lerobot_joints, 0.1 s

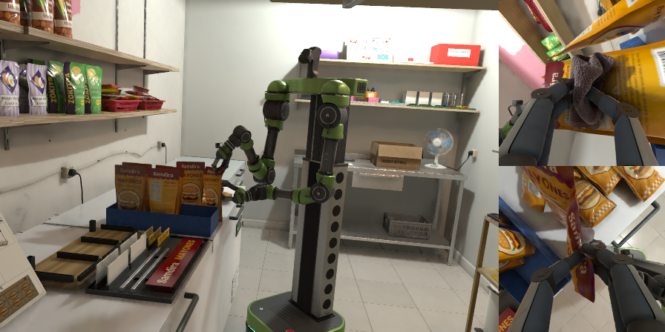R joints -23 7 134 -28 -101 168, 469 -176 1095, 7 -41 -91, -98 -17 0, 0, tips 0 -6 146, 12 7 148, -12 8 149. L joints -64 -4 91 -73 -54 51, 450 -184 1002, 81 -50 32, 51 31 -80, 0, tips 0 11 145, 12 -8 148, -12 -6 147. Torso joints 680. Base. Camera 1457 1575 1477, -55 -82 -17, -83 55 6
{"right_j1.pos": -22.5, "right_j2.pos": 6.9, "right_j3.pos": 134.3, "right_j4.pos": -27.5, "right_j5.pos": -101.0, "right_j6.pos": 168.0, "right_grip.pos": 0, "right_thumb_x.pos": 0.0, "right_thumb_y.pos": -6.0, "right_thumb_z.pos": 145.7, "right_index_x.pos": 11.5, "right_index_y.pos": 7.5, "right_index_z.pos": 147.6, "right_middle_x.pos": -11.5, "right_middle_y.pos": 7.5, "right_middle_z.pos": 148.8, "left_j1.pos": -64.3, "left_j2.pos": -4.0, "left_j3.pos": 90.6, "left_j4.pos": -73.3, "left_j5.pos": -54.0, "left_j6.pos": 51.3, "left_grip.pos": 0, "left_thumb_x.pos": 0.0, "left_thumb_y.pos": 10.8, "left_thumb_z.pos": 144.6, "left_index_x.pos": 11.5, "left_index_y.pos": -7.6, "left_index_z.pos": 147.6, "left_middle_x.pos": -11.5, "left_middle_y.pos": -5.7, "left_middle_z.pos": 147.1, "t1.pos": 680.4, "forward.pos": 0.0, "left.pos": 0.0, "turn_left.pos": 0.0}

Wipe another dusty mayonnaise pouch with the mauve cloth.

{"right_j1.pos": -22.5, "right_j2.pos": 6.9, "right_j3.pos": 134.3, "right_j4.pos": -27.5, "right_j5.pos": -101.1, "right_j6.pos": 168.0, "right_grip.pos": 0, "right_thumb_x.pos": 0.0, "right_thumb_y.pos": 12.6, "right_thumb_z.pos": 135.9, "right_index_x.pos": 11.5, "right_index_y.pos": -10.0, "right_index_z.pos": 139.1, "right_middle_x.pos": -11.5, "right_middle_y.pos": -10.5, "right_middle_z.pos": 139.4, "left_j1.pos": -65.8, "left_j2.pos": -0.3, "left_j3.pos": 78.1, "left_j4.pos": -79.9, "left_j5.pos": -54.5, "left_j6.pos": 62.7, "left_grip.pos": 0, "left_thumb_x.pos": 0.0, "left_thumb_y.pos": -10.3, "left_thumb_z.pos": 133.8, "left_index_x.pos": 11.5, "left_index_y.pos": 13.2, "left_index_z.pos": 136.9, "left_middle_x.pos": -11.5, "left_middle_y.pos": 12.9, "left_middle_z.pos": 138.1, "t1.pos": 680.4, "forward.pos": 0.0, "left.pos": -0.1, "turn_left.pos": 0.0}
